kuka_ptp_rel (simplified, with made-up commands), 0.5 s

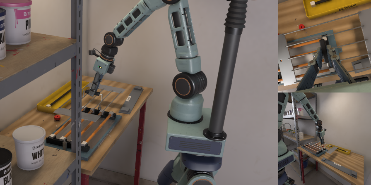R joints 33 14 9 124 6 24 -20, 462 -178 125, 32 -6 -95, -18 -98 0, 15. Torso joints 386. Base. Camera 124 1335 795, 7 -92 -39, -99 -11 7

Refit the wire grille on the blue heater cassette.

PTP_REL {A1 -19.16, A2 -4.03, A3 -2.09, A4 5.15, A5 -11.50, A6 -1.82, A7 27.18}
GRIP(0.0)
